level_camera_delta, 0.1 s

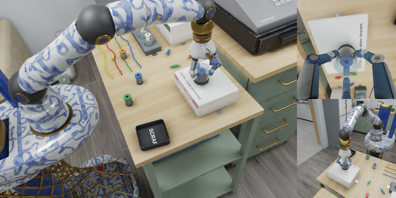R 105 644 685, 0 100 0, -97 0 25, 48, tips 0 -31 146, 27 16 146, -29 17 146. Base. Camera 1608, -11 74 66, 99 15 0

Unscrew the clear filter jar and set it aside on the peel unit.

R500500500500462500485t500531486i464479478m536478478 B500500500
